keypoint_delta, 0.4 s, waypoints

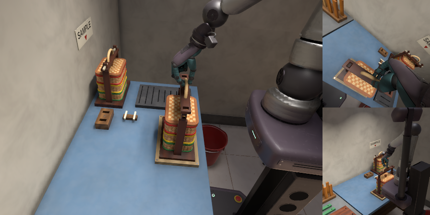R 116 404 645, 27 96 0, -96 27 5, 9, tips 14 37 125, 21 61 126, 3 60 125, -10 40 66, -21 39 60. Base. Camera 717, 4 63 77, 100 -6 0

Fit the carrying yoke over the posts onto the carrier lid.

R500516499489503499505498498t499507498i500497499m500496499r500500500l500500500 B500499500
